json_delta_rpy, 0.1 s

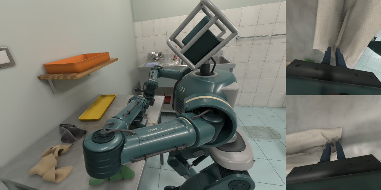R 359 -96 859, 34 0 -94, -1 -100 0, 18. L 358 128 856, 28 0 -96, -96 1 -28, 15. Base. Camera 121 606 1330, 28 -86 -42, -96 -26 -10

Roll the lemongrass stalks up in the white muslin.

{"right": {"position": {"x": 0.7, "y": -0.9, "z": 4.4}, "rotation": {"roll": -0.2, "pitch": 1.9, "yaw": 0.1}}, "left": {"position": {"x": 0.1, "y": 0.6, "z": 4.3}, "rotation": {"roll": -0.5, "pitch": 1.7, "yaw": -0.1}}}
